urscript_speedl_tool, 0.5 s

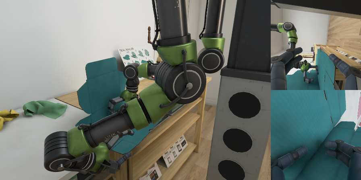R -99 413 815, -58 74 -34, -63 -67 -39, 40, tips 0 -28 129, 12 29 131, -12 29 131. L -29 376 533, 73 7 68, -4 100 -5, 70, tips 0 44 144, 12 -43 145, -12 -43 145. Base. Camera 436, 0 32 95, 100 1 0

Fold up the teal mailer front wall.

speedl(in_tool([-0.005, 0.001, 0.000, 0.00, -0.03, 0.03]), a=5) # right
rq_move(138) # right
set_thumb([0.000, -0.002, 0.000]) # right
set_index([0.000, 0.000, 0.000]) # right
set_middle([0.000, 0.000, 0.000]) # right
speedl(in_tool([-0.040, 0.019, 0.045, 0.02, 0.07, 0.01]), a=5) # left
rq_move(114) # left
set_thumb([0.000, 0.000, 0.000]) # left
set_index([0.000, 0.000, 0.000]) # left
set_middle([0.000, 0.000, 0.000]) # left
set_base([0.000, 0.000, 0.000])
